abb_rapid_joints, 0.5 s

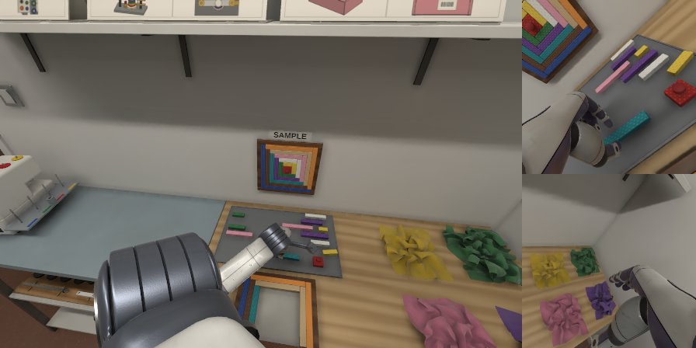R joints 105 10 -74 81 -114 97 -114, 595 35 522, 0 0 -100, 100 0 0, 96, tips 15 -12 123, 21 106 124, 4 106 125, -13 107 122, -28 104 102. L joints -14 20 15 111 -2 -72 40, 414 455 51, 1 3 -100, -71 -71 -3, 13, tips 15 -27 124, 15 -67 125, 7 -43 74, -10 -40 66, -21 -39 60. Torso joints 791. Base. Camera 96 75 739, 42 70 -58, 86 -52 0
T_ROB_R: MoveAbsJ [104.9,9.9,-74.2,81.0,-113.5,97.5,-113.6], vmax, fine, tool0;
T_ROB_R: g_MoveTo 96.0;
T_ROB_R: Set_thumb [14.9,-12.0,123.1];
T_ROB_R: Set_index [21.1,105.6,124.2];
T_ROB_R: Set_middle [3.9,106.3,125.3];
T_ROB_R: Set_ring [-12.6,106.7,121.6];
T_ROB_R: Set_little [-28.2,104.4,102.2];
T_ROB_L: MoveAbsJ [-13.8,19.7,15.2,111.4,-2.1,-71.6,40.2], vmax, fine, tool0;
T_ROB_L: g_MoveTo 12.5;
T_ROB_L: Set_thumb [14.9,-27.3,124.3];
T_ROB_L: Set_index [14.7,-66.6,125.4];
T_ROB_L: Set_middle [6.7,-43.0,73.8];
T_ROB_L: Set_ring [-9.7,-40.0,65.7];
T_ROB_L: Set_little [-21.2,-39.0,59.8];
Set_torso [790.9];
Set_base [0.0,0.0,0.0];

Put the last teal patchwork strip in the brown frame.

T_ROB_L: MoveAbsJ [-12.7,17.6,14.9,109.3,-6.1,-70.6,43.0], vmax, fine, tool0;
T_ROB_L: g_MoveTo 12.1;
T_ROB_L: Set_thumb [15.0,-27.9,124.4];
T_ROB_L: Set_index [14.6,-66.1,125.2];
T_ROB_L: Set_middle [6.6,-43.2,73.9];
T_ROB_L: Set_little [-21.9,-39.8,59.3];
